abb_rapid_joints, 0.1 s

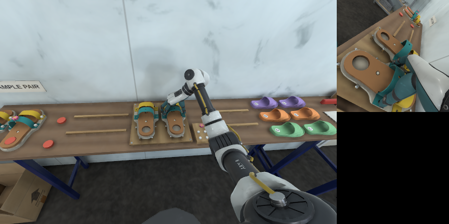R joints 42 32 80 65 -103 -62, 545 -354 53, 2 -1 -100, 36 93 0, 96, tips 16 -9 124, 23 102 125, 6 103 125, -10 39 63, -22 40 58. Torso joints 272. Base. Head -30 40. Camera 113 -47 583, 60 -38 -71, -49 -87 5
MoveAbsJ [42.2,32.0,80.4,64.5,-102.8,-61.9], vmax, fine, tool0;
g_MoveTo 96.0;
Set_thumb [15.6,-9.0,124.1];
Set_index [23.5,102.3,125.3];
Set_middle [6.0,102.9,125.3];
Set_ring [-10.1,39.5,63.3];
Set_little [-22.0,39.8,57.6];
Set_torso [271.9];
Set_base [0.0,0.0,0.0];
Set_head [-29.7,40.0];

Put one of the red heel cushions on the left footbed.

MoveAbsJ [42.1,31.9,80.5,64.5,-102.7,-61.9], vmax, fine, tool0;
Set_thumb [15.6,-8.9,124.2];
Set_index [23.3,103.1,125.2];
Set_middle [5.9,103.1,125.3];
Set_ring [-10.1,39.5,65.3];
Set_little [-21.8,39.8,57.8];
Set_head [-29.5,40.1];
